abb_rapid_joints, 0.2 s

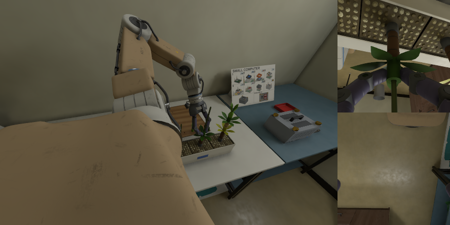R joints 126 22 -103 104 -84 32 80, 366 -182 307, 0 0 -100, 0 100 0, 126, tips 0 -74 146, 0 74 147. L joints 11 112 -34 121 -36 27 -36, 278 409 182, 18 -46 -87, 93 37 0, 11, tips 0 14 145, 0 -13 146. Torso joints 517. Base. Head 77 40. Camera 38 85 616, 17 74 -65, 97 -23 0
T_ROB_R: MoveAbsJ [126.3,22.1,-102.7,103.7,-83.5,31.8,79.7], vmax, fine, tool0;
T_ROB_R: g_MoveTo 126.1;
T_ROB_R: Set_thumb [0.0,-74.4,146.1];
T_ROB_R: Set_index [0.0,73.7,146.7];
T_ROB_L: MoveAbsJ [10.8,112.1,-33.6,121.4,-35.6,26.7,-36.4], vmax, fine, tool0;
T_ROB_L: g_MoveTo 11.0;
T_ROB_L: Set_thumb [0.0,14.1,144.9];
T_ROB_L: Set_index [0.0,-13.5,145.5];
Set_torso [517.1];
Set_base [0.0,0.0,0.0];
Set_head [76.9,40.4];

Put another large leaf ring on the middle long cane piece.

T_ROB_R: MoveAbsJ [126.3,22.0,-102.7,103.6,-83.5,31.8,79.7], vmax, fine, tool0;
T_ROB_R: Set_index [0.0,73.6,146.8];
T_ROB_L: MoveAbsJ [10.6,111.9,-33.6,121.3,-35.6,26.6,-36.5], vmax, fine, tool0;
T_ROB_L: g_MoveTo 3.7;
T_ROB_L: Set_thumb [0.0,13.2,144.4];
T_ROB_L: Set_index [0.0,-11.5,144.5];
Set_head [76.8,40.5];
